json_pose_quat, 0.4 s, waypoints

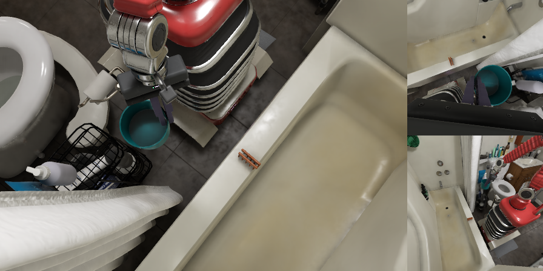R 249 -318 908, 28 -22 -93, -51 -86 5, 7. Camera 412 -389 1749, -8 11 -99, 78 63 0
{"arm": {"position": [0.249, -0.318, 0.908], "rotation": [0.071, 0.950, -0.255, 0.166], "gripper": 0.007}}

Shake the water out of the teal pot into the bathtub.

{"arm": {"position": [0.365, -0.273, 0.881], "rotation": [0.060, 0.972, -0.166, 0.158], "gripper": 0.000}}
